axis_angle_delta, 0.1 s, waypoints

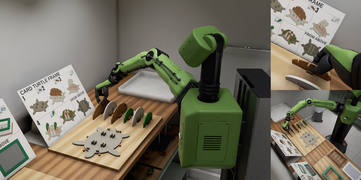R 480 -675 83, 7 16 -98, 91 -42 0, 3, tips 15 36 125, 24 54 125, 7 54 126, -10 40 66. Base. Camera 272 973 872, 1 -92 -40, -100 -1 0

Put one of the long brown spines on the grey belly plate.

position: 0.1 0.0 -0.1; rotation: 0.93 -0.06 0.37 0.1; gripper: 0.0; thumb: 0.0 0.5 -0.2; index: 0.0 -0.1 -0.1; middle: -0.1 -0.3 -0.2; ring: 0.0 -0.1 0.0
base: 0.0 0.0 0.0
